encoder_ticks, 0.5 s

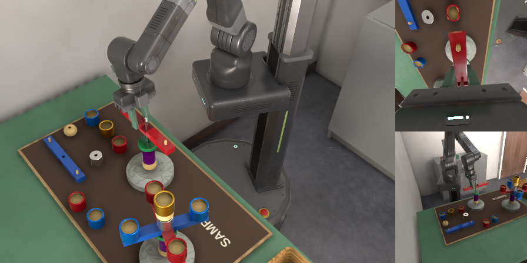R joints -40 29 93 11 56 97, 421 262 221, -7 14 -99, -89 -45 1, 27. Torso joints 489. Base. Camera 516 1183 1147, -19 -66 -73, -97 26 2
1596,2382,3110,2169,2685,3157,27,489,0,0,2048

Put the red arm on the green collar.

1596,2434,3134,2181,2608,3137,0,489,0,0,2048
